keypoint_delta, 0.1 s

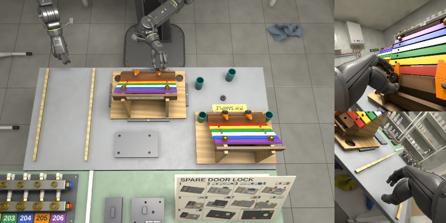R -455 1156 675, 0 100 -10, 20 -10 -97, 30, tips 13 18 104, 20 61 105, 5 61 106, -8 34 56, -18 33 50. L -34 1151 623, 1 64 -77, -67 57 47, 32, tips 13 -17 104, 20 -61 105, 6 -61 105, -8 -34 55, -18 -33 50. Base. Camera 1246, 0 94 34, 100 0 0

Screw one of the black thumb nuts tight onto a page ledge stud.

R500500500501500495499501504t500500500i500499500m500500500r500500500l499500500 L501500496507494496493505506t500496500i500506500m500505500r500500499l500500500 B500500500
